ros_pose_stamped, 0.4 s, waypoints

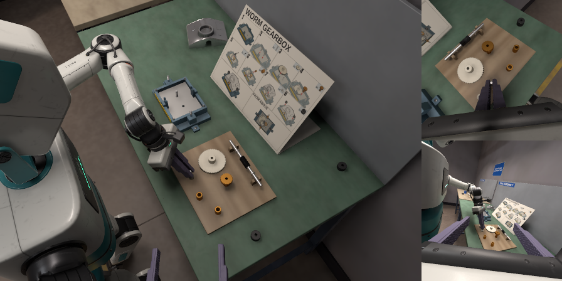R 280 -266 234, 47 87 -12, 88 -45 14, 128. L 398 4 37, 32 -27 -91, -64 -77 0, 7. Base. Camera 250 -445 936, 25 48 -84, 88 -48 -2
right_pose: {position: {x: 0.2797, y: -0.2658, z: 0.2339}, orientation: {x: -0.613, y: -0.428, z: -0.592, w: 0.299}}
right_gripper: {position: 0.1280}
left_pose: {position: {x: 0.3984, y: 0.0036, z: 0.0368}, orientation: {x: 0.918, y: -0.333, z: 0.202, w: 0.072}}
left_gripper: {position: 0.0069}
base: {forward: 0.0000, left: 0.0000, turn_left: 0.000}

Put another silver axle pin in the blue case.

right_pose: {position: {x: 0.2797, y: -0.2658, z: 0.2338}, orientation: {x: -0.613, y: -0.428, z: -0.592, w: 0.299}}
left_pose: {position: {x: 0.3984, y: 0.0036, z: 0.0548}, orientation: {x: 0.918, y: -0.333, z: 0.202, w: 0.072}}
left_gripper: {position: 0.0000}
